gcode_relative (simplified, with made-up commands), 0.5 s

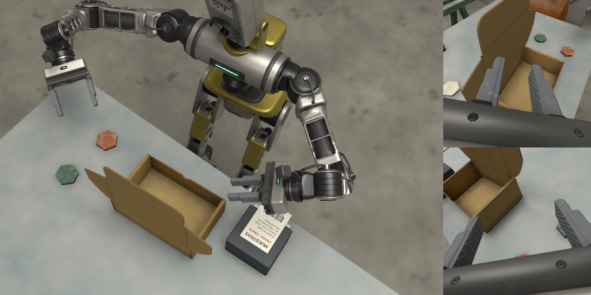R 451 -279 210, 59 70 -41, 73 -67 -10, 86. L 498 229 335, 37 -85 -37, -93 -34 -16, 30. Base. Camera 937 395 1403, -43 -20 -88, -49 87 4

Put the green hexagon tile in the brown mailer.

T1 G91 G1 X52.0 Y0.6 Z-60.8 A-8.5 B7.7 C-16.9 S86.0
T2 G91 G1 X65.7 Y16.2 Z-38.6 A10.6 B7.6 C6.4 S30.1
